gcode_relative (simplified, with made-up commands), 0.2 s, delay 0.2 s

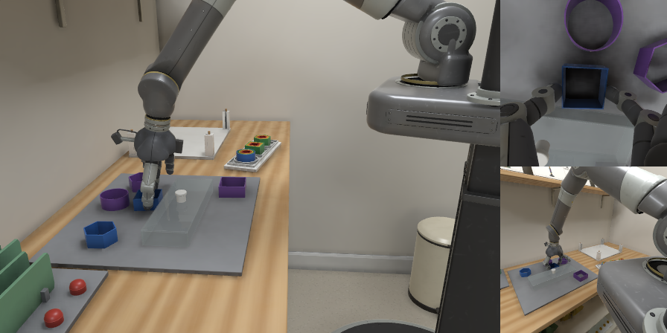R 656 260 45, 18 4 -98, 49 -87 5, 59, tips 0 -42 176, 30 124 157, 0 40 179, -30 124 157. Camera -11 1010 472, 43 -83 -35, -89 -46 -1

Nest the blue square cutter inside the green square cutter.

G91 G1 X0.9 Y-0.6 Z21.7 A0.0 B0.0 C0.2 S43.2
M100 (index) 0.0 -2.0 1.6
M100 (middle) 0.0 -0.9 0.0
M100 (ring) 0.0 -3.3 2.9
